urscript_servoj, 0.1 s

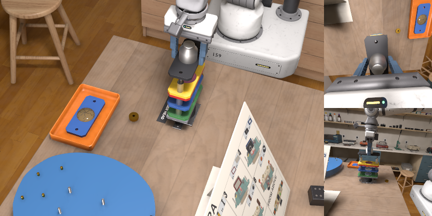R joints 6 12 92 0 77 -4, 508 -54 212, 0 1 -100, -4 -100 -1, 57. Torso joints 400. Camera 1325 142 1011, -61 -19 -76, -32 95 2
servoj([0.1127, 0.2162, 1.6105, 0.0025, 1.3419, -0.0768])
rq_move(122)
set_torso([0.400])

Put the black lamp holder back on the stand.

servoj([0.1118, 0.2163, 1.6165, 0.0026, 1.3359, -0.0758])
rq_move(144)
